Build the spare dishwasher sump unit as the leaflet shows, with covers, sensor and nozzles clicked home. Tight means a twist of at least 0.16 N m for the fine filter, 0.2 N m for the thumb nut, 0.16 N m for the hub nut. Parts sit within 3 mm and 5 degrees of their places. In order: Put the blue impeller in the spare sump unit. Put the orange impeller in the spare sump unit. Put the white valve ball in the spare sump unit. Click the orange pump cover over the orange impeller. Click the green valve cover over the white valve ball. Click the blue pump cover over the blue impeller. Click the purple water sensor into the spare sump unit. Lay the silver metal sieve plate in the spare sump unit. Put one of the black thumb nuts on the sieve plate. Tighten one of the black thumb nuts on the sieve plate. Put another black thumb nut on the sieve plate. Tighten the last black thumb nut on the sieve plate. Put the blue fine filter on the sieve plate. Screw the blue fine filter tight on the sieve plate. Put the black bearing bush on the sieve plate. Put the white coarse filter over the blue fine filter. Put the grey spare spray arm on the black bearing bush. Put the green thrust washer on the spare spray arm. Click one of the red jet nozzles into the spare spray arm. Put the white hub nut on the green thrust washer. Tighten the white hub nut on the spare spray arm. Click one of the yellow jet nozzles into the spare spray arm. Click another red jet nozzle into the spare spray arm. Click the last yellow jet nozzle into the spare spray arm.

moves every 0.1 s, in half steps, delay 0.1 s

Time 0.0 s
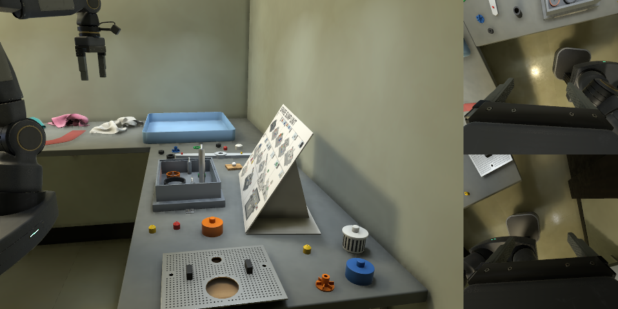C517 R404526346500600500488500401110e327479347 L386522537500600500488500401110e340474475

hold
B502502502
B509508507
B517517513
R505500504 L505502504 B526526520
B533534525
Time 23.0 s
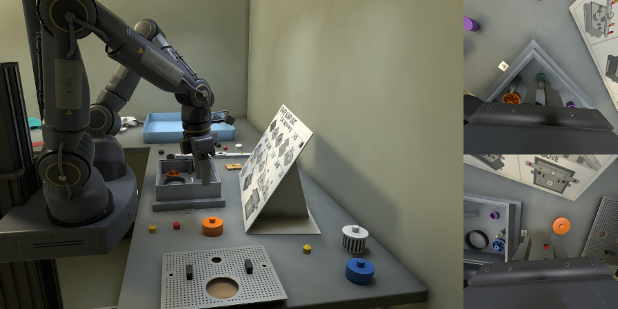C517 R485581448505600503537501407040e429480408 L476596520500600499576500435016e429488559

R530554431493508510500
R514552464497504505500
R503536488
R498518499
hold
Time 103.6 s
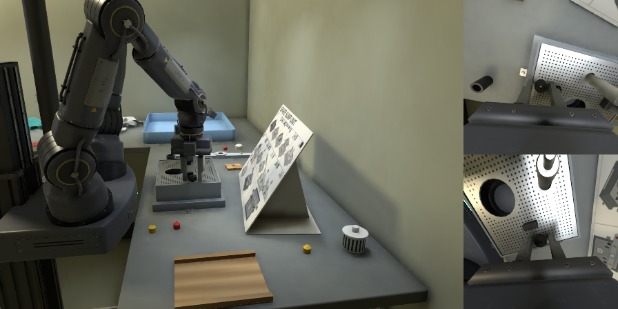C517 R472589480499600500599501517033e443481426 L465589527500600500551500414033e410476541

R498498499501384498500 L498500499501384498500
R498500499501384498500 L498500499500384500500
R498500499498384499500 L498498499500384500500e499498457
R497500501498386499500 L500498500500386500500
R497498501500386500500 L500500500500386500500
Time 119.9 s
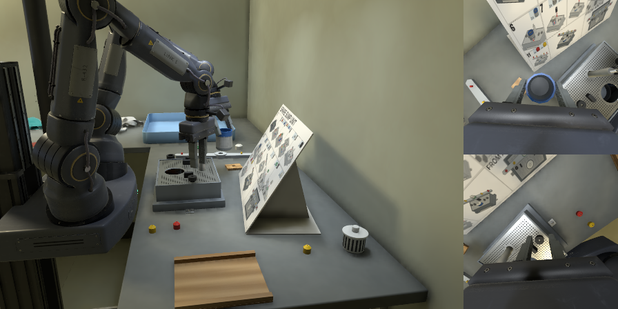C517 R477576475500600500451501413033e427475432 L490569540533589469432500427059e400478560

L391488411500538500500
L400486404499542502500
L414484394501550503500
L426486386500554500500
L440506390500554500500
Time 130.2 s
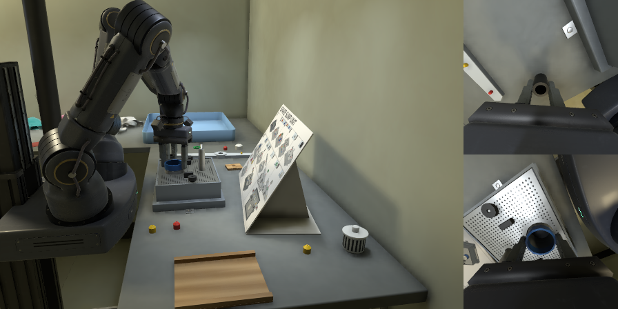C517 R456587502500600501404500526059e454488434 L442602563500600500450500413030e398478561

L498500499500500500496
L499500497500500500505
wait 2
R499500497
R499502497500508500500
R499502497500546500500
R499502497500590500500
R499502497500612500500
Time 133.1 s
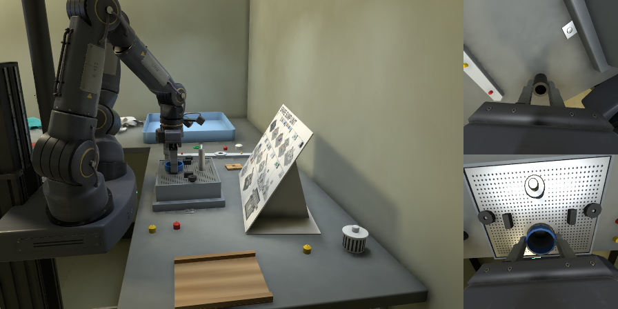C517 R455588501499600500487500401059e420477456 L442602563500600500450500414030e398478561

R501502498499616497500
R501502498498616499500
R499502497500618500500e456510538
R499502497500616500500 L498500499
R499502497498616499500
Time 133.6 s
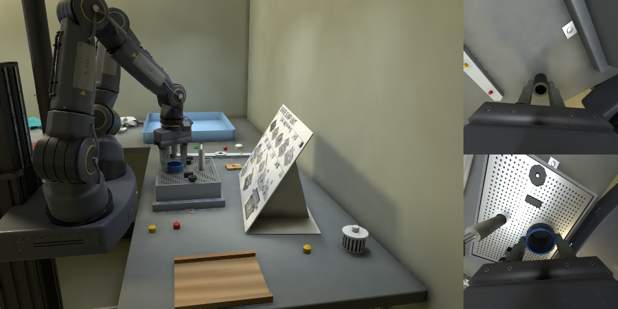C517 R455589502499600501412500453059e409479464 L442602563500600500450500414030e398478561

R499502497498602499500
R499502497500586500500
R499502497500566500500
R499502497500544500500
R499502497500524500500
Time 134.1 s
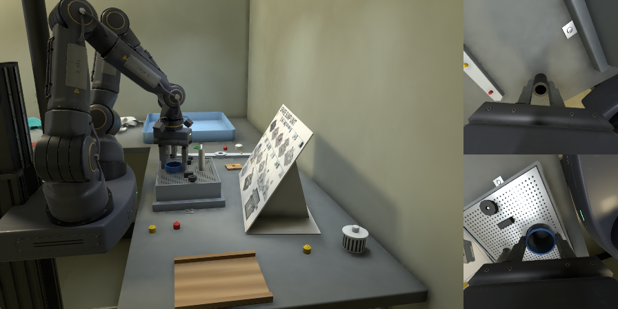C517 R456589501500600501404500528059e402482471 L442602563500600500450500414030e398478561

hold
hold
R501502498500502500510 L498500499500500500490
R501500498500502500508
hold
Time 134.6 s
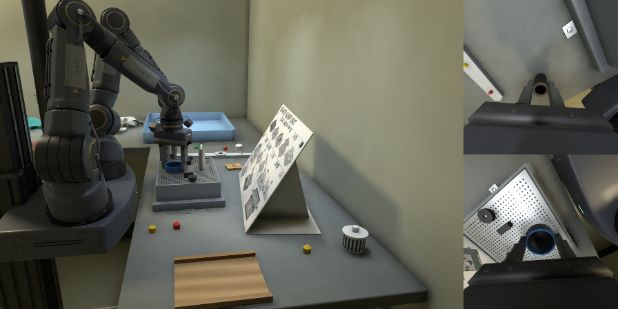C517 R455589501500600501406500534059e402482471 L442602563500600500450500414030e398478561

R498500499500500500500
hold
hold
hold
hold
R499494497 L499494497
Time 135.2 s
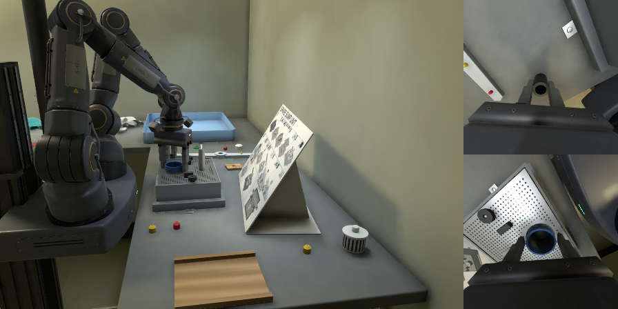C517 R456589501500600500406500535067e402482471 L442602563500600500450500414029e398478561

R500468496500498500500 L500470496
R505438489498494499500 L505440489
R522422459494474501500 L520416465
R542424424489454502472 L535412439
R562440400486440503500 L549420420
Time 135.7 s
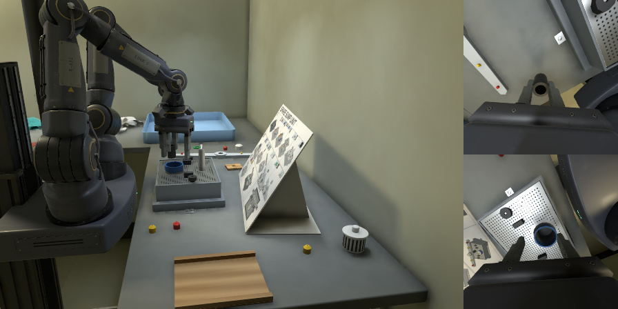C517 R462573491500600495401500512067e402477461 L447584554500600500450500413029e386478561

R571452391484432502500 L556428410
R573462390484430499500 L556434405500500500500
R578462391484430495500 L557434404
R581464397485432493500 L555438404
R585464402485434493500 L555438407
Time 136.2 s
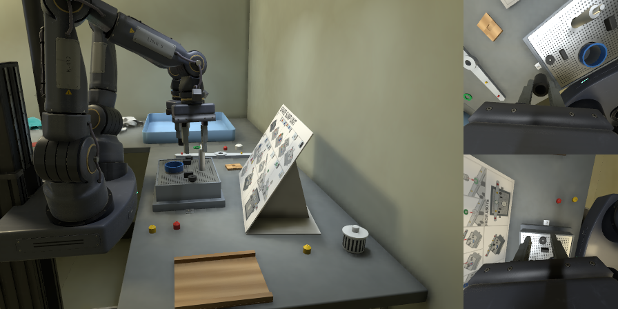C517 R480564466507599485410500457039e412473443 L461568532500600500450500413029e395477558

R592464405485434490500 L556436405
R595466412488438490500 L556440405
R596466417490440489500 L555454407e563500450
R603466419491440487500 L552472412
R605468422493442486500 L532508442
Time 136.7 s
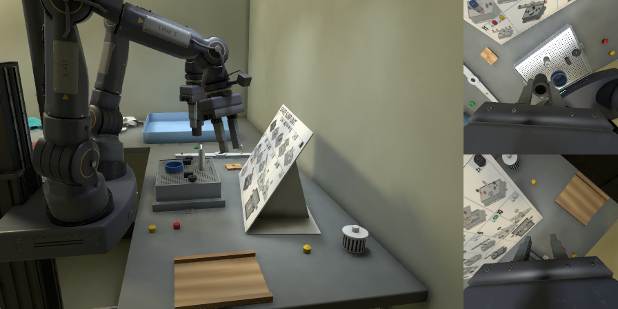C517 R506555442525596485448500415039e420474431 L476555507500600500450500414029e411477547

R606468428494444487500 L511538479
R604468434496444488500 L500542500
R609470435497444486500 L498534503
R611484438497448486500 L497516501
R612502444499450487500 L497506501
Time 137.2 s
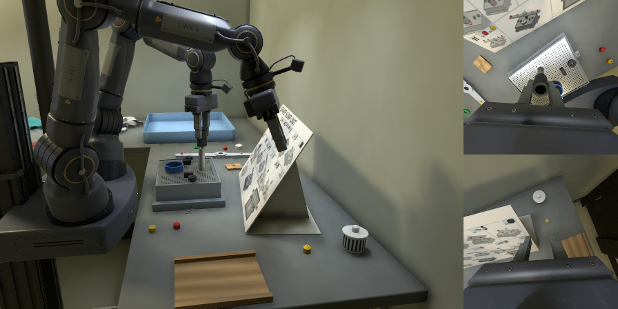C517 R538548422541591499499500400039e434478426 L478563505500600500450500414029e416478544

R607536460500460488500
R596568476501472491500
R580596497500484496500
R567610510
R558616516e580564516
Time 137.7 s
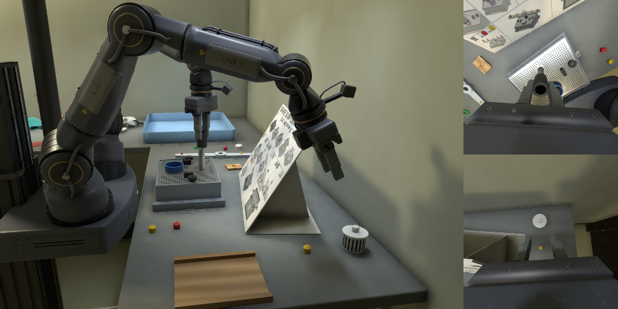C517 R559566418544589507517500401039e458491424 L478564505500600500450500414029e416478544

R552608515e571564515
R539588513e557556511
R526560512e539540506
R512528508e518522505
R502508504
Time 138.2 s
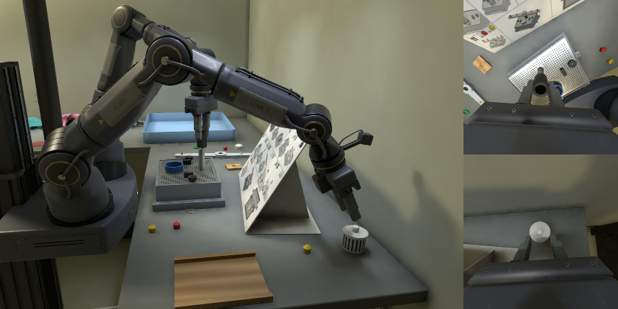C517 R569586420545589507517500401039e471503426 L478564505500600500450500414029e416478544

hold
hold
hold
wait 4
R498498503
L498500503
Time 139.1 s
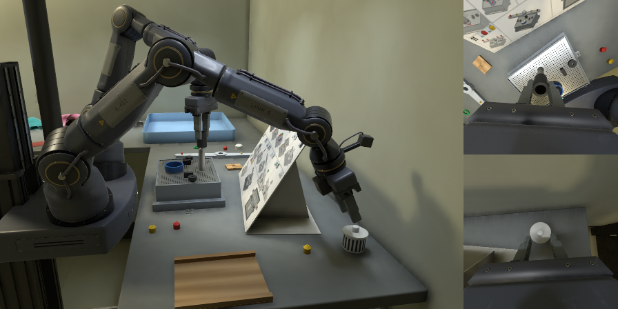C517 R569586420545589508517500401039e471503426 L478564505500600500450500414029e416478544

hold
hold
L497498501
R500500500
R511520502 L497502501
R520540506 L497508501
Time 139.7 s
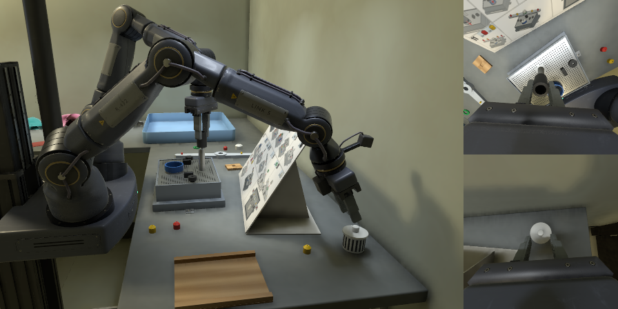C517 R570588420545589508517500401039e472505426 L478564505500600500450500414029e416478545

R520544506 L497512501
R516534505501500498461 L496512502
R506514502 L496510502
R502504501500500500500 L497508501
hold
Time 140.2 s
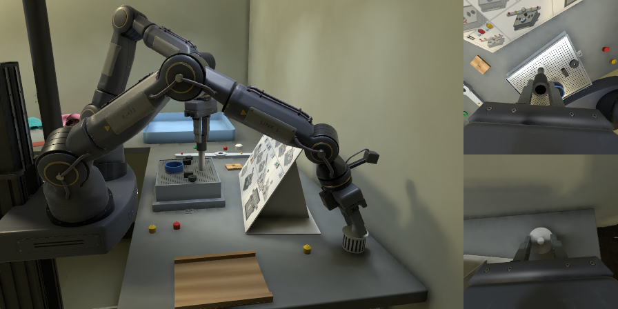C517 R574595421545589508517500401036e476511427 L478567505500600500450500414029e417478544

R497498501 L499502502
hold
hold
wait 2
L497520501
L497542501
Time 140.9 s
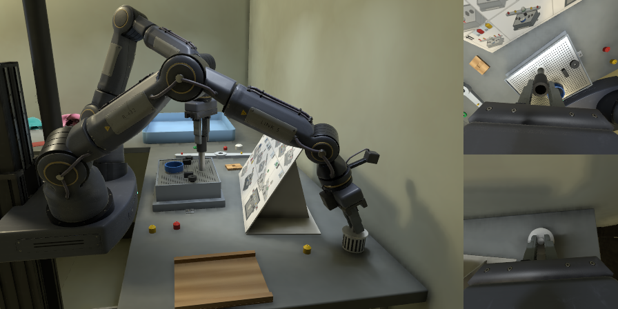C517 R574595421545589508517500401014e476511427 L478568505500600500450500414029e417478544

L497554501
L497552501
L497548501
L499540502
L499524502
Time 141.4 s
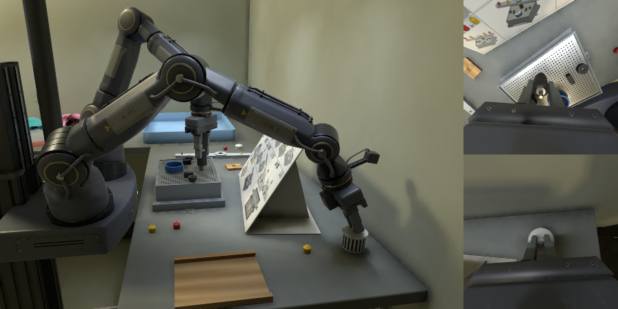C517 R574595421545589508517500401014e476511427 L478581505500600500450500414029e423480542

hold
hold
R485466497 L497498501500500500510
R470430495
R452398493
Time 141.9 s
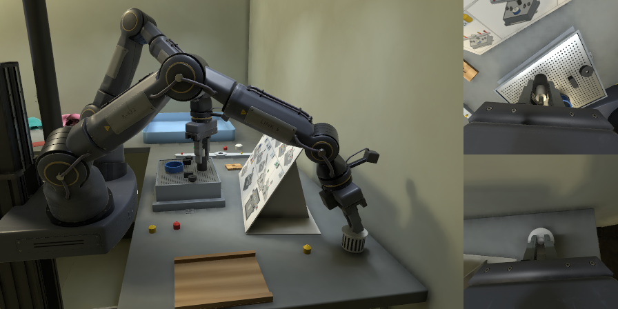C517 R572591421545589508517500401014e472505426 L478583505500600500450500414029e424480541

R442386494
R437374490
R437376490 L497494501
R435380494500498500500 L499468502
R426382500500494500500 L499438502
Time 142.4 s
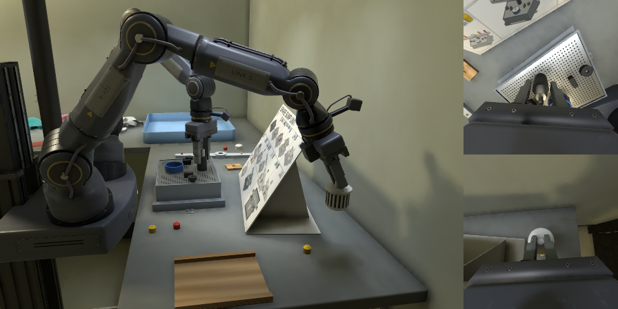C517 R557561418545589508517500401014e453487423 L478582505500600500450500414039e423480542

R407402519499486502500e409450486 L500406512
R392428538499476502500 L502396527500496500533
R385466559500468500500 L506424564500488500500
R382496572500460500500 L511466597500480500500
R380514582499456502500 L515510617500478500500
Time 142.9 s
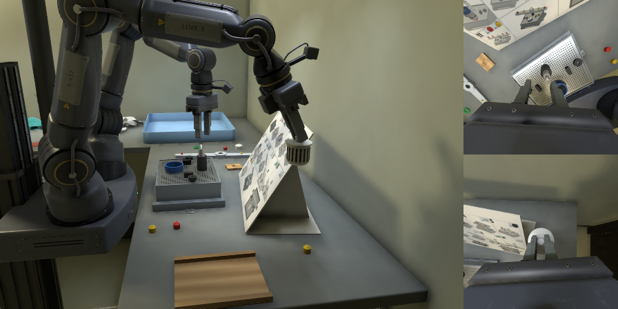C517 R531543427543589516536500407014e426477415 L479562514500600500455500411042e412477549

R385520583499456502500 L516538615500478500500
R385524585501454503500 L514550614500478500500
R386524588502452501500 L514550614500478500500
R389524590500452500500 L514550614501480498500
R393526593499450502500 L516550612501480498500
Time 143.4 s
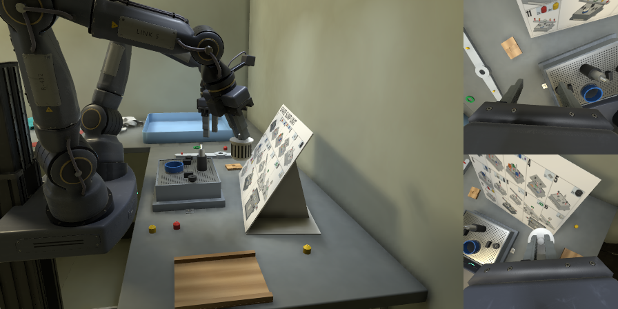C517 R499549452532589534573499432014e410478403 L484574548500600499475499403072e414480556

R397526598499448502500 L516550612501478498500
R402526601500448500500 L516550612500478500500
R404528605502446501500 L516548612502480501500
R405530607502444501500 L514550611503480499500
R410530611500442500500 L513550609501478498500
